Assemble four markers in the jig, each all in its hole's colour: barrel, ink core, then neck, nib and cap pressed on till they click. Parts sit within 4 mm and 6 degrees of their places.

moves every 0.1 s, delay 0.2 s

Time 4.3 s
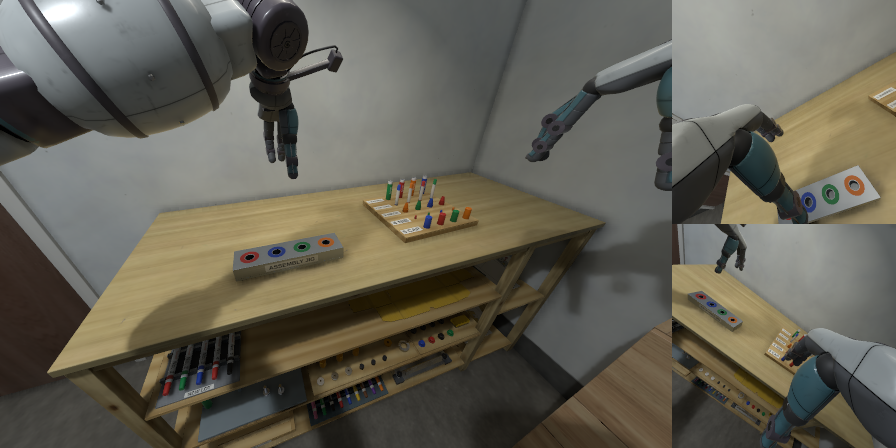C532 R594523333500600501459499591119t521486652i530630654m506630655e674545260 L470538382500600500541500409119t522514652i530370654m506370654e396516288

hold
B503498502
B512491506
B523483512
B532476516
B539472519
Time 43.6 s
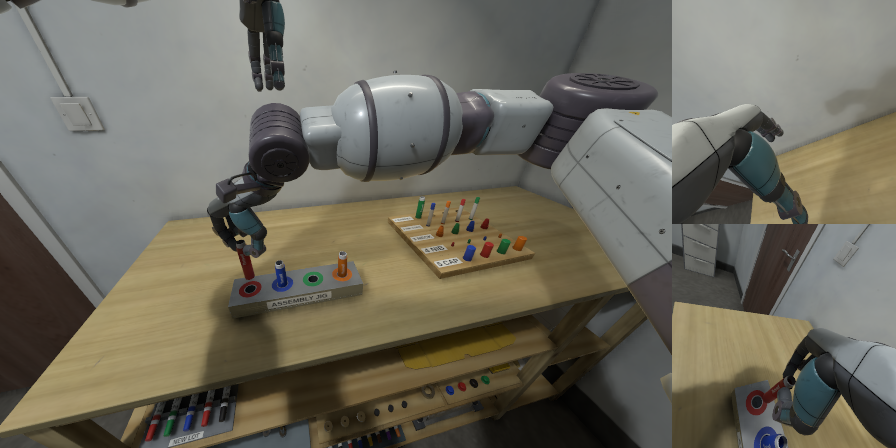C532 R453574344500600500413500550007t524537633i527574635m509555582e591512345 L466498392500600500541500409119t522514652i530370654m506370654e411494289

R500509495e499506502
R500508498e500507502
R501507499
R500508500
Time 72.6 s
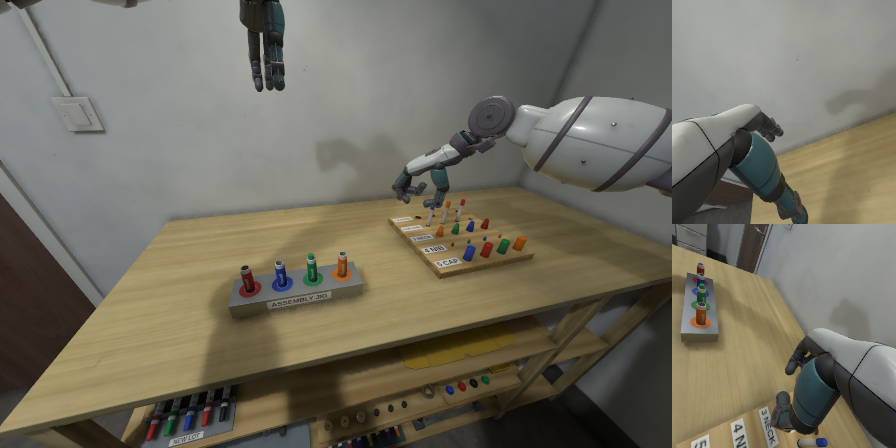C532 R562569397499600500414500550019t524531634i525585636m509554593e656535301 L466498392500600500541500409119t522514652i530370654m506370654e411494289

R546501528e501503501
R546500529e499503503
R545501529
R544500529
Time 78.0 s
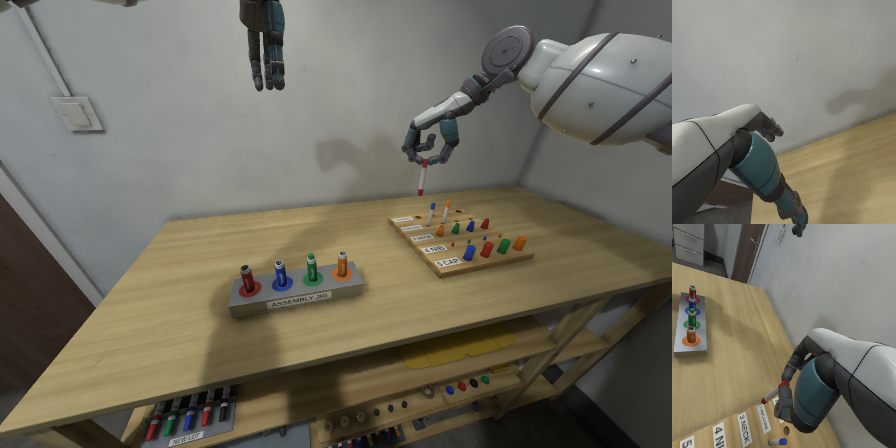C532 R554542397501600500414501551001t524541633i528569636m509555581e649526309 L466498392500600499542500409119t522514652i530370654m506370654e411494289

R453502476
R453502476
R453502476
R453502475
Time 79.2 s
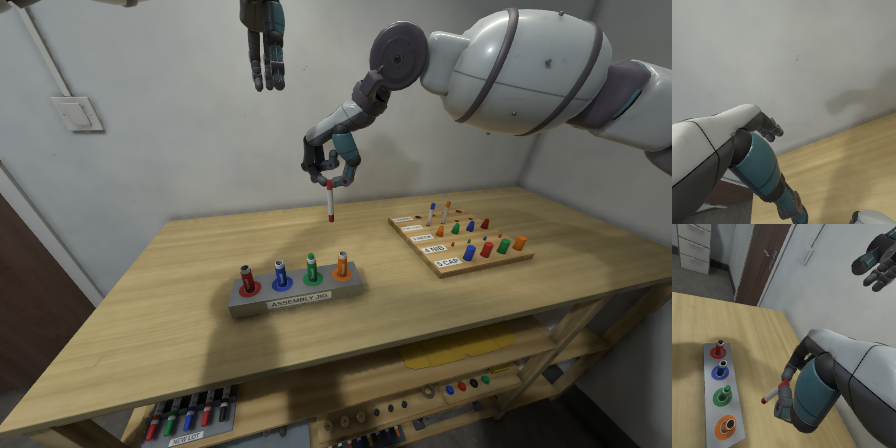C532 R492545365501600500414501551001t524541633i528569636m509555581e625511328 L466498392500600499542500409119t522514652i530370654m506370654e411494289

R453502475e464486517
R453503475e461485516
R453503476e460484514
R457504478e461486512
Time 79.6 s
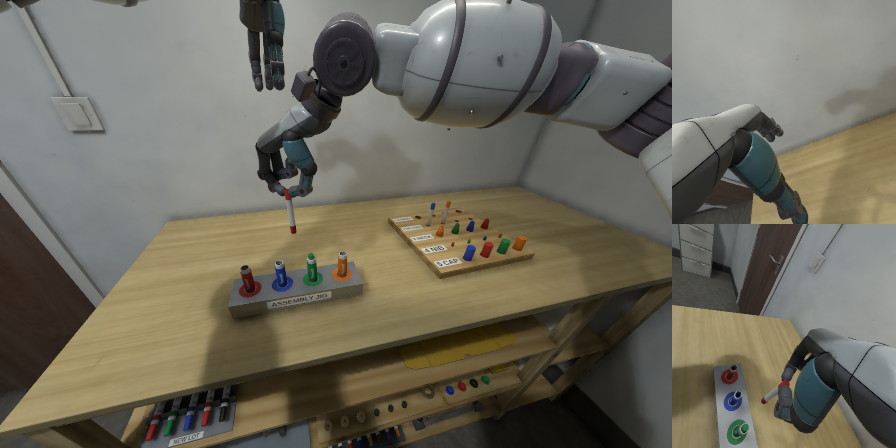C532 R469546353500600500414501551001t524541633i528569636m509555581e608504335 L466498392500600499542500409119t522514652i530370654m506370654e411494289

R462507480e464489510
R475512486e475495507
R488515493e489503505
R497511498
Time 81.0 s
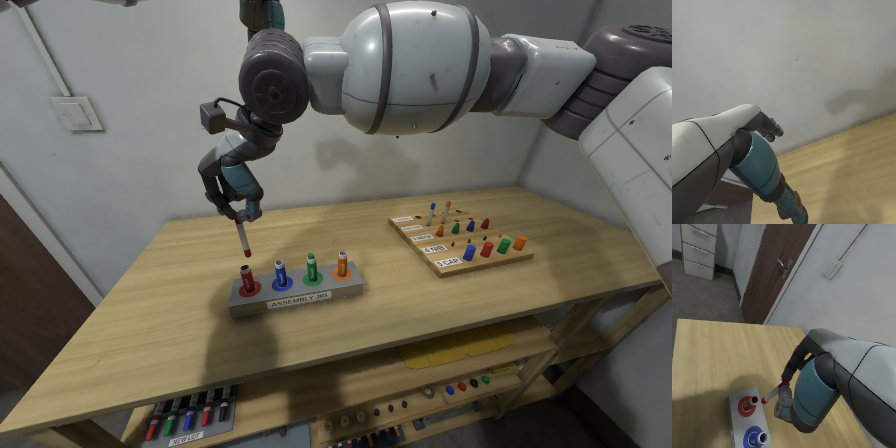C532 R454552346500600500414500550001t524541633i528569636m509555581e593500340 L466498392500600500541500409119t522514652i530370654m506370654e411494289

R496507494
R496508494
R498507495
R499506497
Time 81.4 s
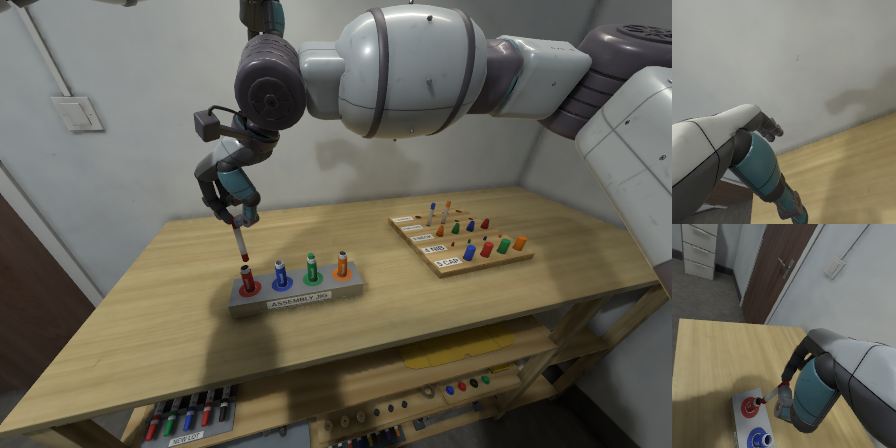C532 R453555343500600500414500550001t524541633i528569636m509555581e591500341 L466498392500600500541500409119t522514652i530370654m506370654e411494289

R500507499
R500508500
R500506500
hold
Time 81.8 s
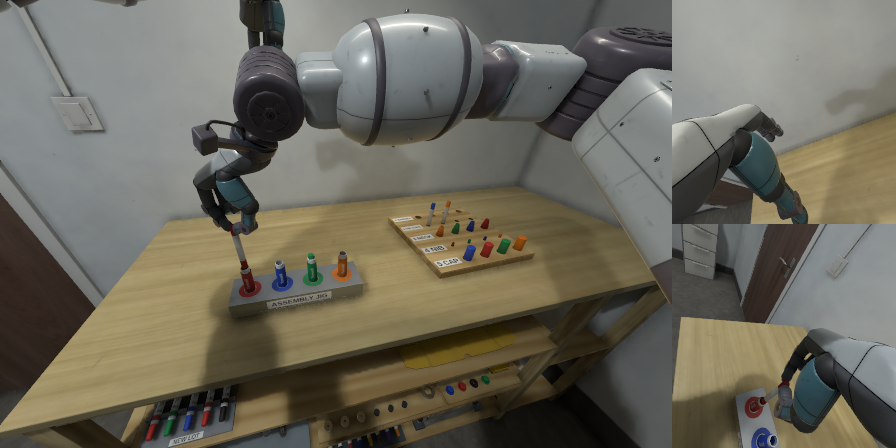C532 R452558343500600500414500550001t524541633i528569636m509555581e591501341 L466498392500600500541500409119t522514652i530370654m506370654e411494289

hold
hold
R500506500
R500512500e500507503
R500518500e500510504
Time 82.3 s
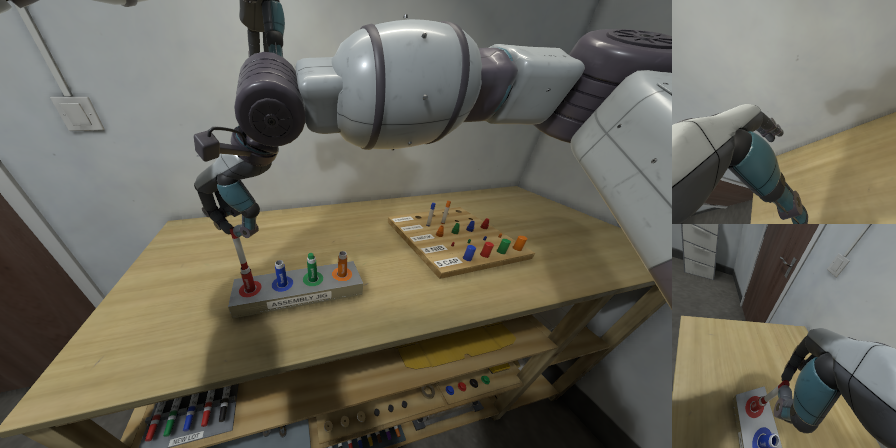C532 R452559343500600500414500550001t524541633i528569636m509555581e591501341 L466498392500600500541500409119t522514652i530370654m506370654e411494289

R501521500e500509503
R501524499e500512504
R501523500
R501523500
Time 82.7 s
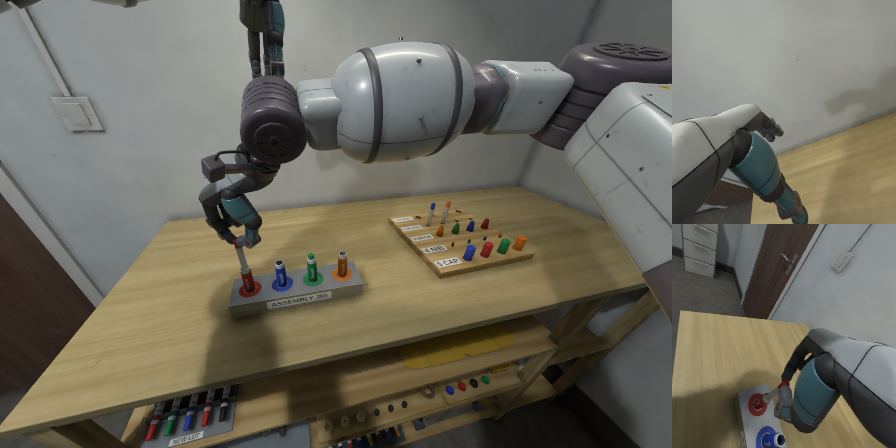C532 R453568342500600500414500550001t524541633i528569636m509555581e591506343 L466498392500600500542500409119t522514652i530370654m506370654e411494289

R500521500
R500517500
R500512499
R501506499
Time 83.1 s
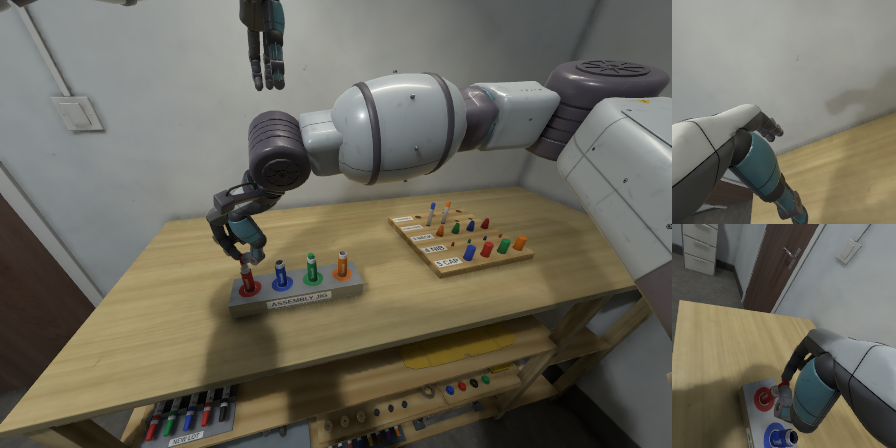C532 R453576343500600500414500550001t524541633i528569636m509555581e590509344 L466498392500600500541500409119t522514652i530370654m506370654e411494289

R500502500
R500500500
R500500500
Rt501503499i500497498
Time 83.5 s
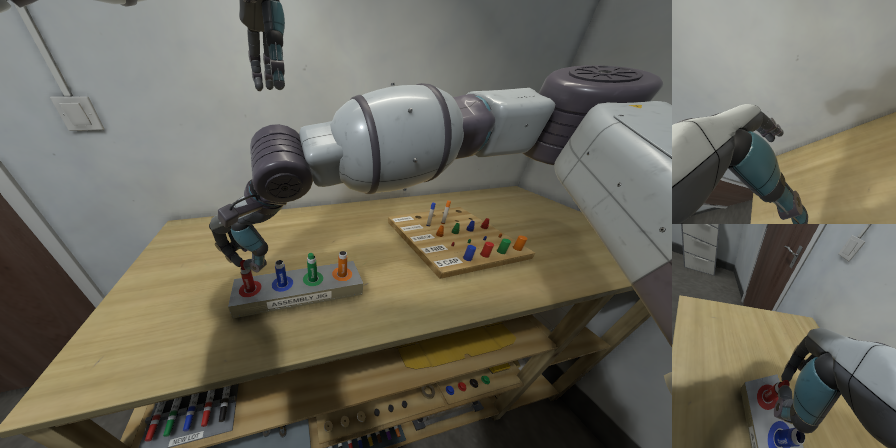C532 R453579343500600500414500550001t524541633i528569636m509555581e590510344 L466498392500600500541500409119t522514652i530370654m506370654e411494289

R500501500t500501500i500499500
R500502500t500499500i500501500
hold
Rt500499500i500501500
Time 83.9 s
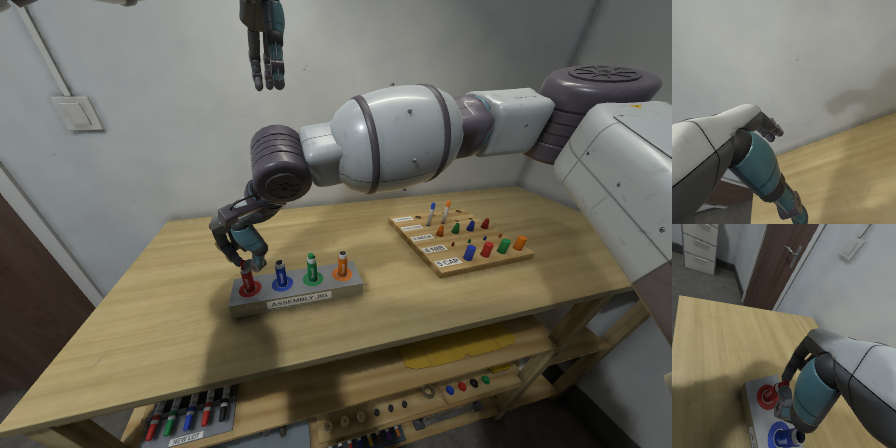C532 R453579342500600500414500550002t524540634i527569636m509555581e590510344 L466498392500600500541500409119t522514652i530370654m506370654e411494289

Rt500499500i500501500
R500499500t500497500i500503500
R500494500t500494499i499508499m500499503
R501487501t500492500i498512499m500500507e502496498
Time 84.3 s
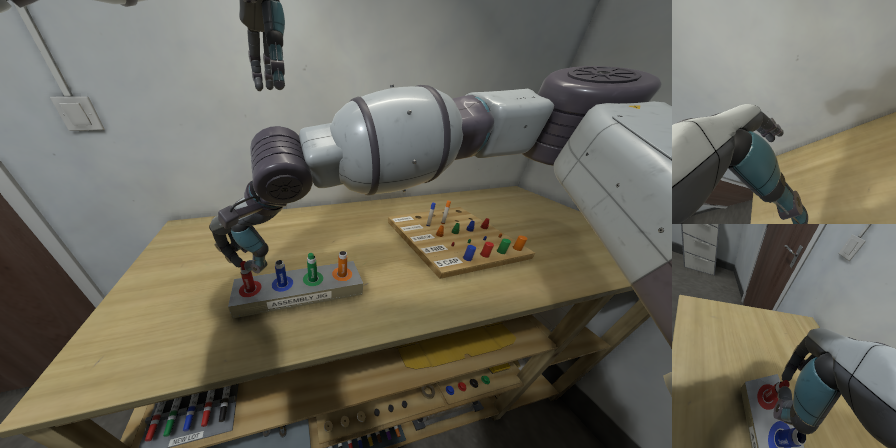C532 R453579343500600500414500550004t524539634i527571636m509555581e590510344 L466498392500600500541500409119t522514652i530370654m506370654e411494289

R507478504t500491500i498512500m500500508e510496496
R516474509t500495500i499507500m500500507
R530480517t501499500
R542490523t501502500m500500503e543508485
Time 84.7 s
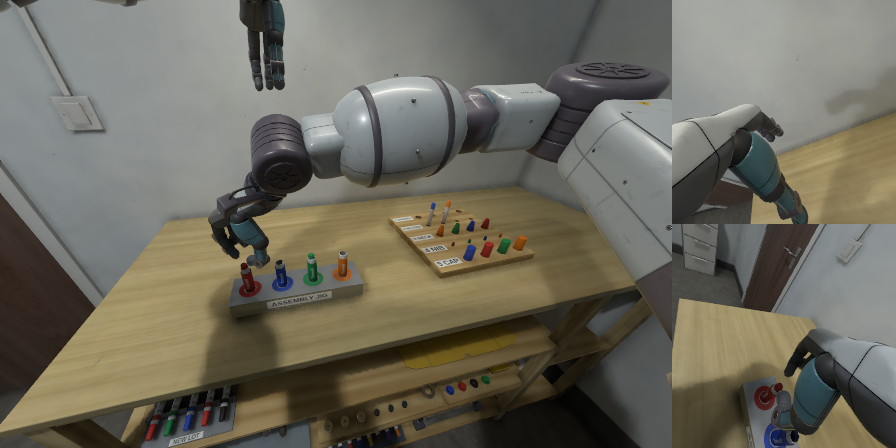C532 R456571345500600500414500550021t524529633i525585635m509554590e594508343 L466498392500600500541500409119t522514652i530370654m506370654e411494289

R548497527t500502500e547515483
R549499528e546515481
R548500528e543515480
R548500527e539517480
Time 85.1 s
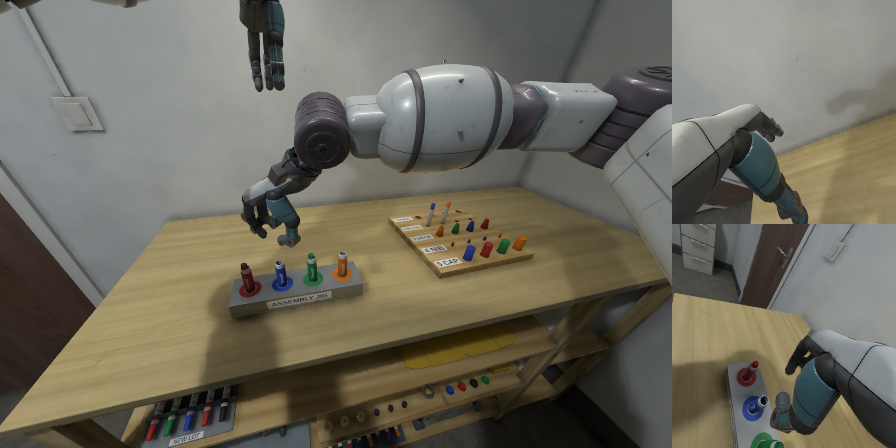C532 R473568354500600500414500550019t524530633i525585635m509554593e614513335 L466498392500600500541500409119t522514652i530370654m506370654e411494289

R548501527e537517479
R548501528e533516479
R548501528e530515479
R549500528e529514478
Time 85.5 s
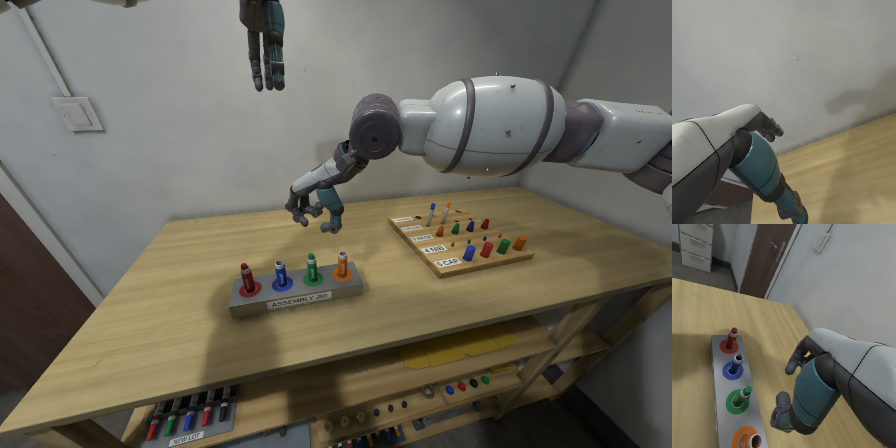C532 R497569367500600500414500550019t524530633i525585635m509554593e631520326 L466498392500600500541500409119t522514652i530370654m506370654e411494289

R549500527e526515479
R548500527
R548500528
R548500528
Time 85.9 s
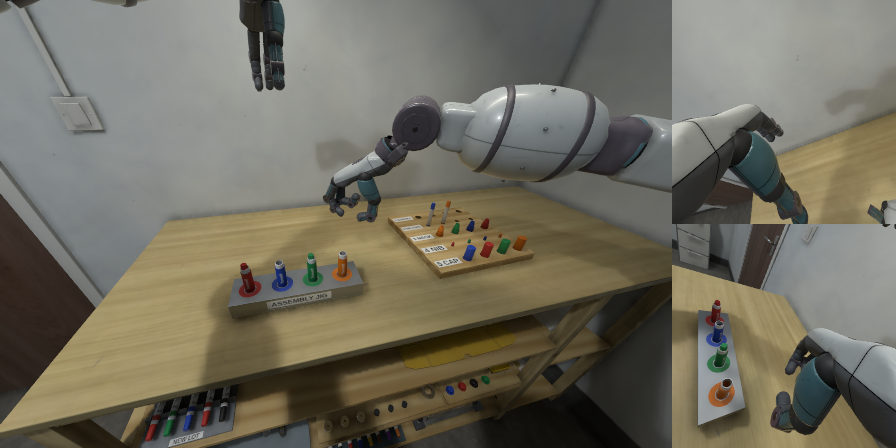C532 R515569377499600500414500550019t524530633i525585635m509554593e642527316 L466498392500600500541500409119t522514652i530370654m506370654e411494289

R548501528
R548501528
R548500528
R548500527
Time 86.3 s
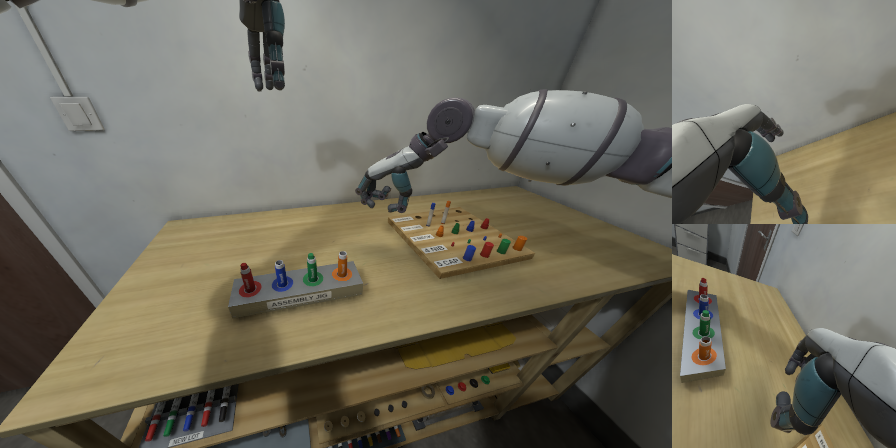C532 R536569389499600500414500550019t524530633i525585635m509554593e649530309 L466498392500600500541500409119t522514652i530370654m506370654e411494289

R549500527e507508493
R549500528
R548501528
R548500528
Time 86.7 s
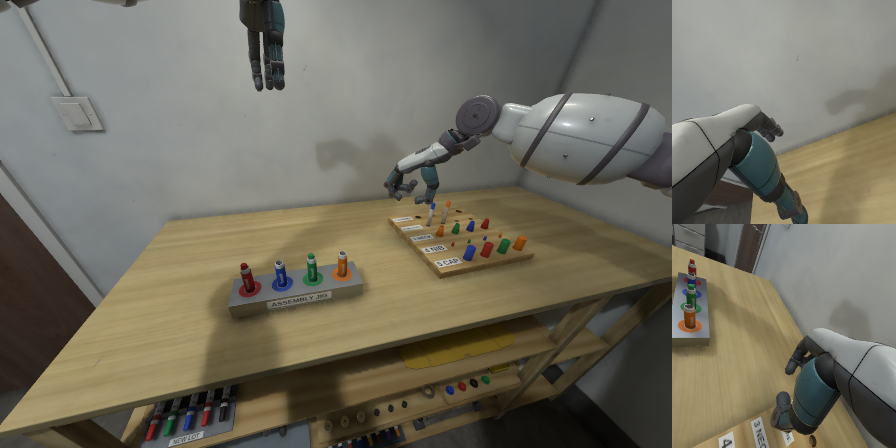C532 R560569403500600500414500550019t524530633i525585635m509554593e653534305 L466498392500600500541500409119t522514652i530370654m506370654e411494289

R548500528
R548501527
R545503526
R540505523
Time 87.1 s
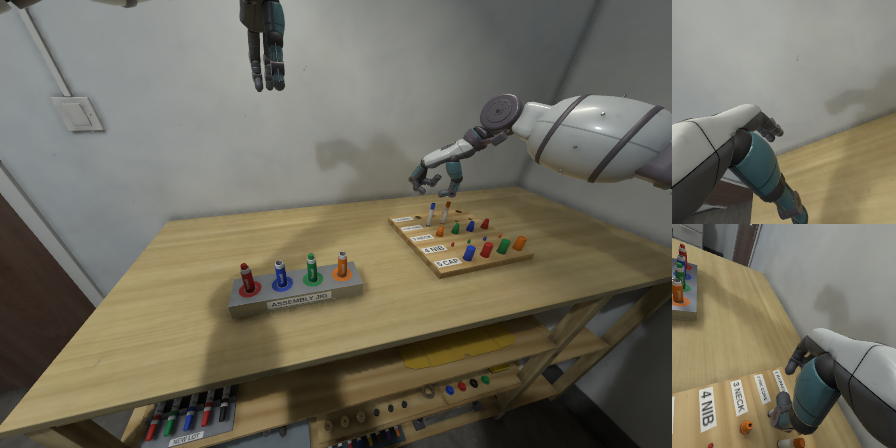C532 R579569413499600500414500550019t524530633i525585635m509554593e653533305 L466498392500600500541500409119t522514652i530370654m506370654e411494289

R528510516
R515514509e500507502
R506512503e500506500
R502508501
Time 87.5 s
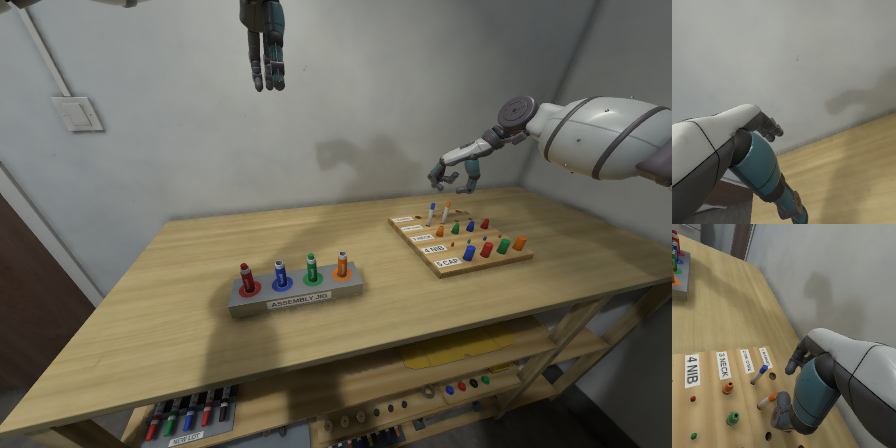C532 R594572422499600499414500550019t524530633i525585635m509554593e652534306 L466498392500600500541500409119t522514652i530370654m506370654e411494289

R500502500
hold
hold
hold
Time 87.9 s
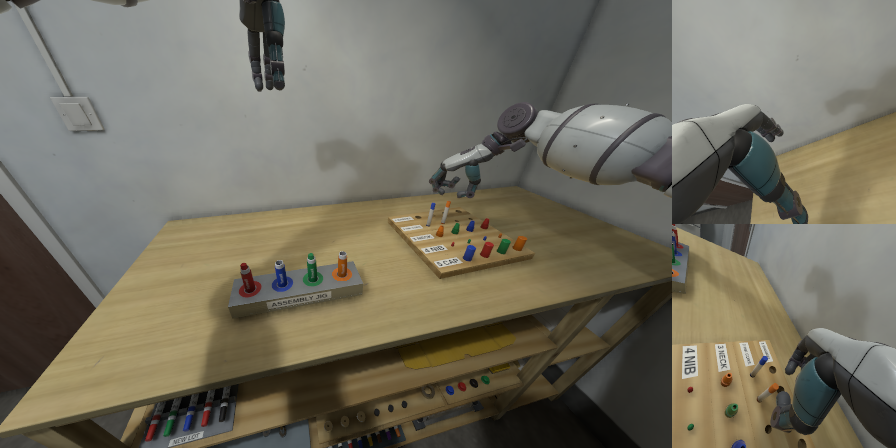C532 R595575422500600500414500550019t524530633i525585635m509554593e652534306 L466498392500600500541500409119t522514652i530370654m506370654e411494289

hold
R499502499t500503500i500496500
R498504498t500504500i500495500
R498508497t500504500i501495500
R498510497t500503500i501495500
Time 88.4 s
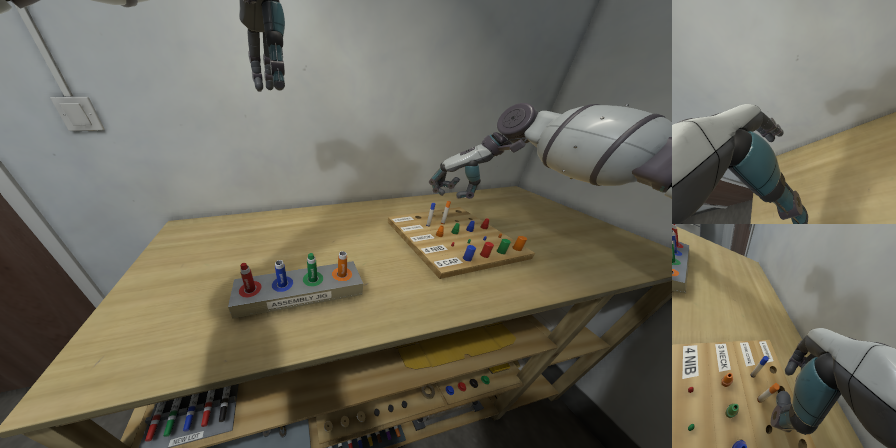C532 R594576422500600500414500550015t524533633i526582635m509554593e652535306 L466498392500600500541500409119t522514652i530370654m506370654e411494289

R499512498t500502500i501495500
R499511498t500502500i500495500
R500509499t500503500i500495500
R500506500t500503500i501495500
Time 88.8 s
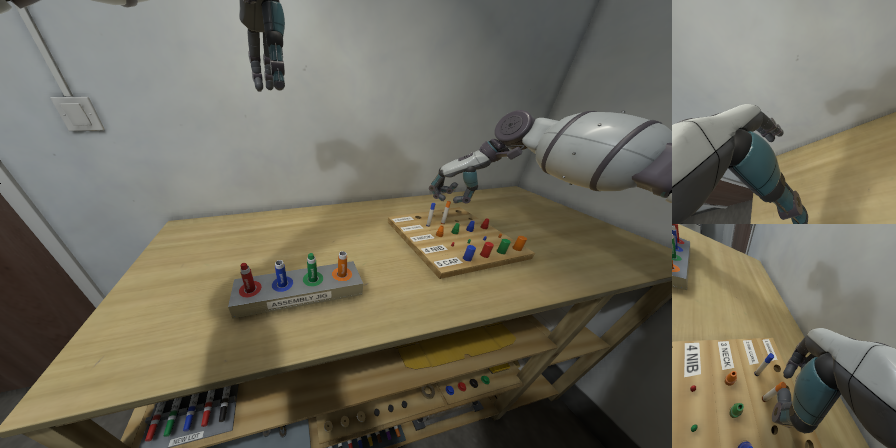C532 R594581421500600500414500550008t524537633i526575635m509554593e653536305 L466498392500600500541500409119t522514652i530370654m506370654e411494289

Rt500503500i501495500
R499501500t500504500i501495500
Rt500504500i500495500
Rt500501499i500499499
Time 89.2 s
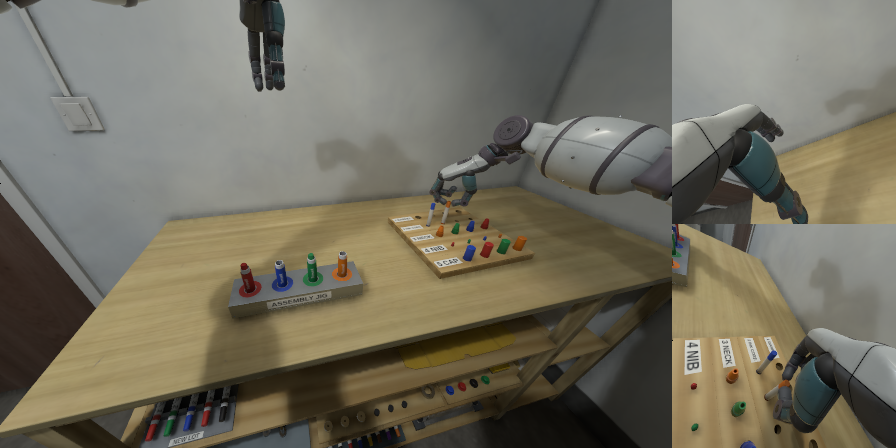C532 R594582421500600500414500550002t524540634i528570636m509554593e653536305 L466498392500600500541500409119t522514652i530370654m506370654e411494289

Rt500502498i500498498m500500498
R501501500t501503498m500499496
Rt501504499i501496499
Rm500500496
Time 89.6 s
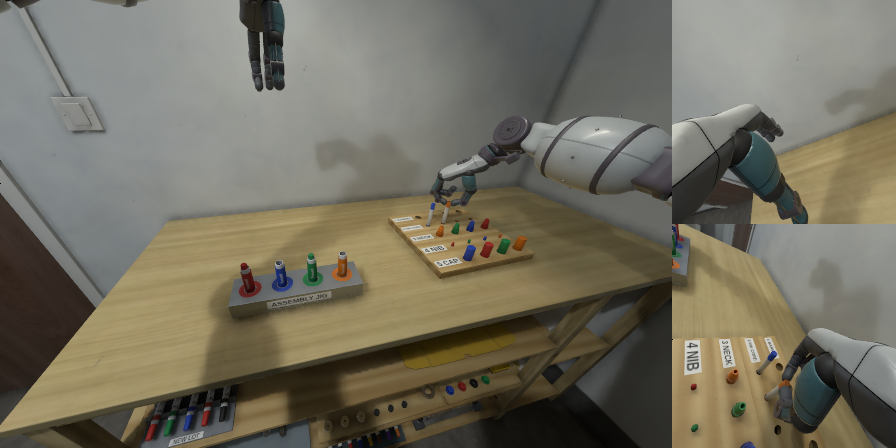C532 R594582421500600500414500550001t524540633i527569635m509554591e653536305 L466498392500600500541500409119t522514652i530370654m506370654e411494289

Rt500504499m500500496
Rm500500496
R500499500m500500496
R500494500
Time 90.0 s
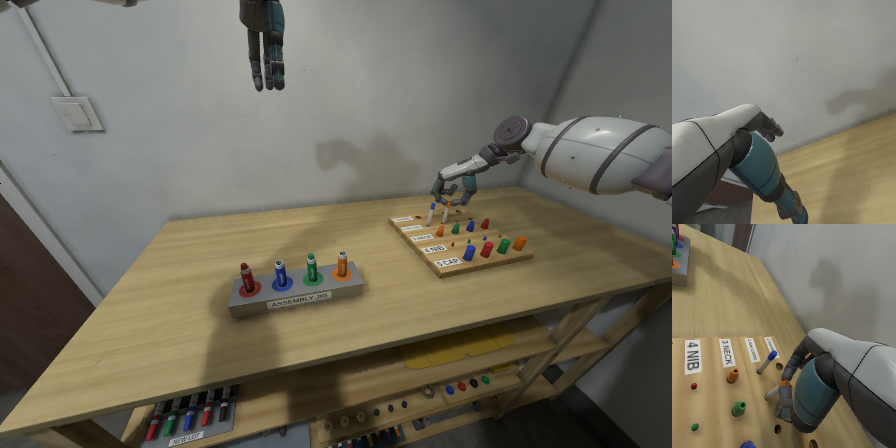C532 R594582421500600500414500550000t524540633i528569636m509554585e653536305 L466498392500600500541500409119t522514652i530370654m506370654e411494289

R499487500m500501497
R498475499
R496463498
R490455493
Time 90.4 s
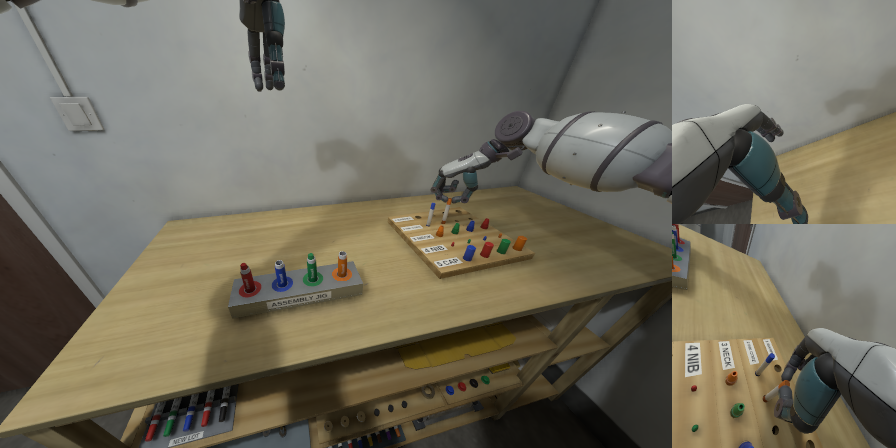C532 R593574420500600500414500550001t524541633i528569636m509555582e653535305 L466498392500600500541500409119t522514652i530370654m506370654e411494289

R483454488
R475458482
R468465477
R462473473
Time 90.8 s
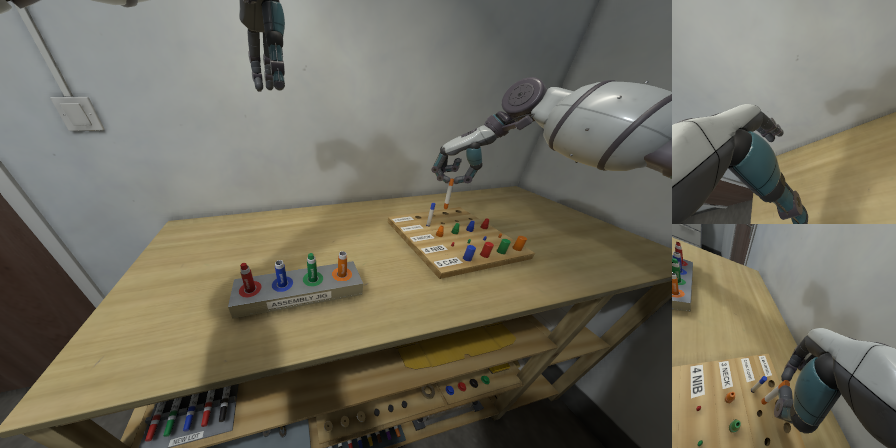C532 R585556414500600500414500551001t524541633i528569636m509555581e652531305 L466498392500600500541500409119t522514652i530370654m506370654e411494289

R460480471e501500499
R458486470
R457492469
R456494469
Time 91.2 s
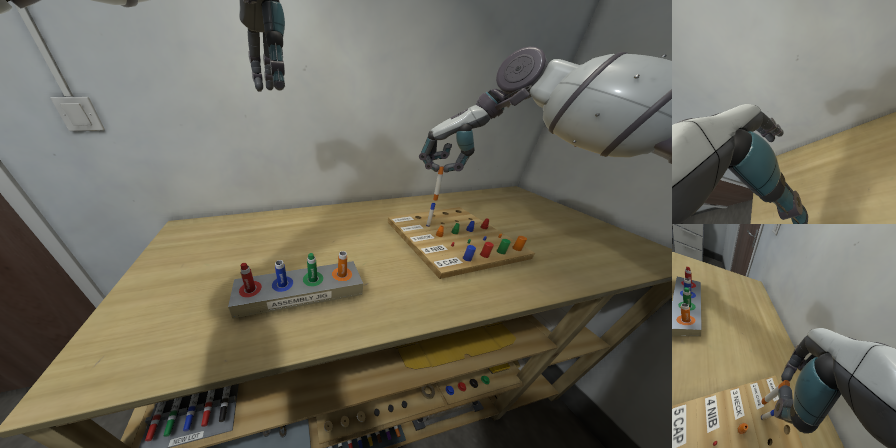C532 R569548403501600500414500551001t524541633i528569636m509555581e653530305 L466498392500600499542500409119t522514652i530370654m506370654e411494289

R456497468
R456499468
R456500468
R456501469e494498508
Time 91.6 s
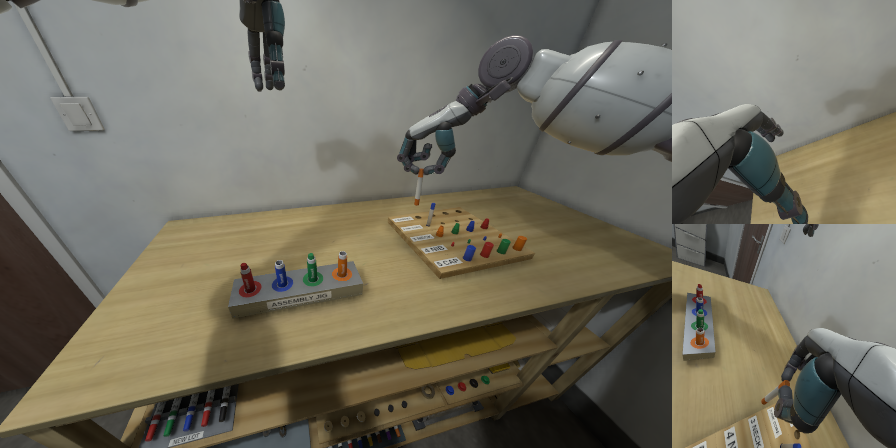C532 R550546389501600500414501551001t524541633i528569636m509555581e652528305 L466498392500600499542500409119t522514652i530370654m506370654e411494289

R457501469
R457501469
R456499468
R456500468
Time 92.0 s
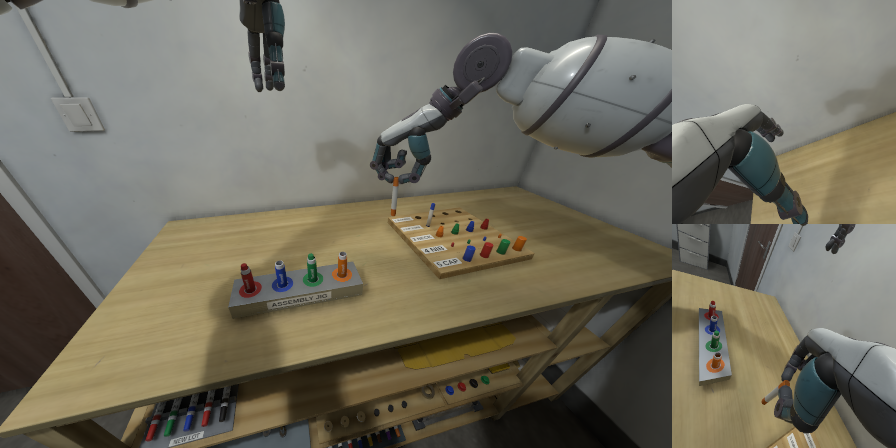C532 R531547376501600500414500551001t524541633i528569636m509555581e648525310 L466498392500600499542500409119t522514652i530370654m506370654e411495289

R457501468
R459503471e483489515
R464506474e483492515
R476511482
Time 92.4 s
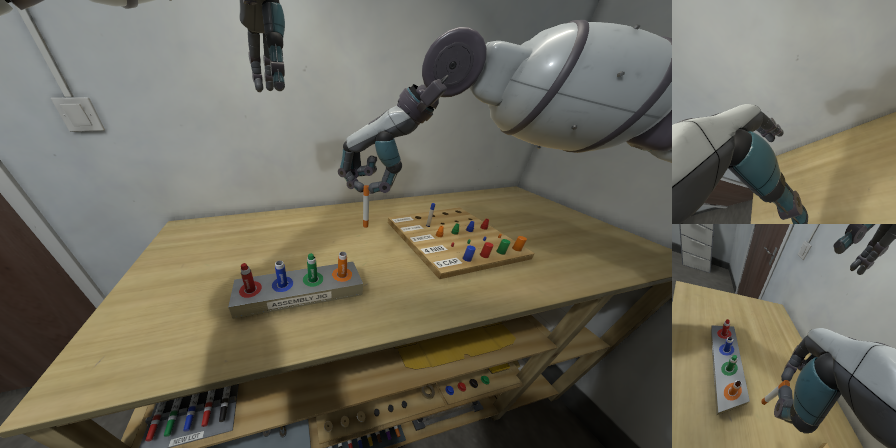C532 R512547362501600500414500551001t524541633i528569636m509555581e641519316 L466498392500600500542500409119t522514652i530370654m506370654e411494289

R487513491500499501500
R496513496t502503499i500496498
R500507499
R501503501
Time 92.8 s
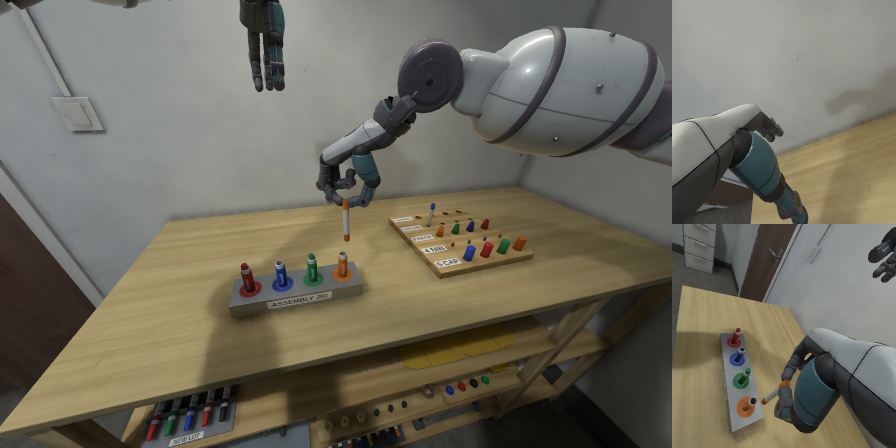C532 R505553357500600500413500550001t524541633i527569636m509555581e638518319 L466498392500600500541500409119t522514652i530370654m506370654e411494289

hold
R500500500
hold
hold
